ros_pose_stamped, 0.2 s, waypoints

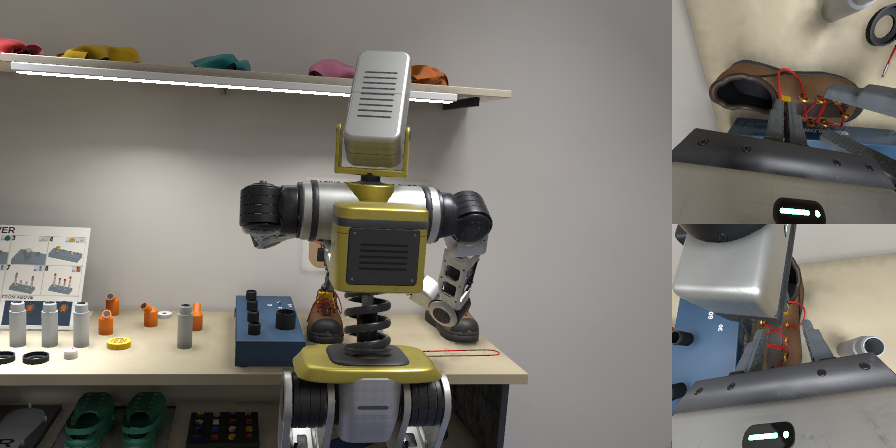R 483 -14 150, 66 13 -74, 19 -98 -1, 50. L 540 -5 130, 1 0 -100, -99 13 -1, 4. Base. Camera -1253 268 554, 98 -15 -13, -15 -99 6
right_pose: {position: {x: 0.4827, y: -0.0137, z: 0.1495}, orientation: {x: -0.929, y: -0.086, z: -0.358, w: 0.036}}
right_gripper: {position: 0.0500}
left_pose: {position: {x: 0.5395, y: -0.0051, z: 0.1297}, orientation: {x: -0.660, y: 0.751, z: -0.005, w: 0.002}}
left_gripper: {position: 0.0040}
base: {forward: 0.0000, left: 0.0000, turn_left: 0.000}

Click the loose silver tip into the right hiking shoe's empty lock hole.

right_pose: {position: {x: 0.4834, y: -0.0138, z: 0.1492}, orientation: {x: -0.929, y: -0.086, z: -0.357, w: 0.036}}
left_pose: {position: {x: 0.5396, y: -0.0052, z: 0.1247}, orientation: {x: -0.662, y: 0.750, z: -0.002, w: 0.002}}
left_gripper: {position: 0.0000}
base: {forward: -0.0001, left: 0.0000, turn_left: 0.000}
